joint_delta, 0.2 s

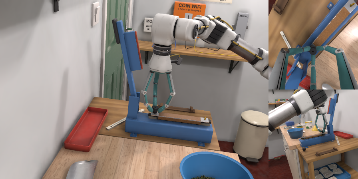R joints 130 -1 -88 80 114 -95 -26, 590 176 96, 0 0 -100, -31 95 0, 19, tips 0 -16 199, 14 8 199, -13 8 199. Torso joints 166. Camera 439 1080 545, 23 -89 -39, -96 -28 8

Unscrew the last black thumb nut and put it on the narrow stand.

R458498540499456463141485t500507498i492494497m509494497 T504
